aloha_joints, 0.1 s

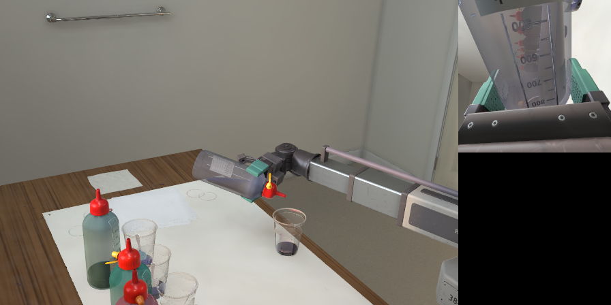R joints 71 132 115 84 -97 -14, 421 -534 190, 90 43 -10, 1 -25 -97, 82. Torso joints 543. Base. Camera 1128 617 876, -44 -80 -40, -88 47 3
[1.245, 0.132, 0.115, 1.466, -1.687, -0.243, 0.88, 0.543, 0.000, 0.000, 0.000]

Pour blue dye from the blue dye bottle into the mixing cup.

[1.247, 0.128, 0.111, 1.486, -1.691, -0.395, 0.83, 0.544, 0.000, 0.000, 0.000]
